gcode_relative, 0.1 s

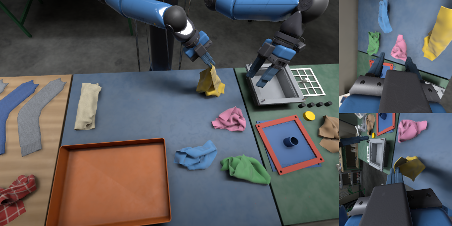R 306 205 216, 18 72 -67, 40 -68 -62, 3. L 408 349 261, 43 -24 -87, -90 -9 -43, 59. Base. Camera 738 10 704, -39 5 -92, 0 100 6

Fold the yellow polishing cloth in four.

T1 G91 G1 X6.7 Y-8.8 Z6.1 A-1.8 B-3.0 C0.7 S0.0
T2 G91 G1 X1.7 Y0.2 Z-2.5 A-2.1 B-0.9 C0.0 S59.4
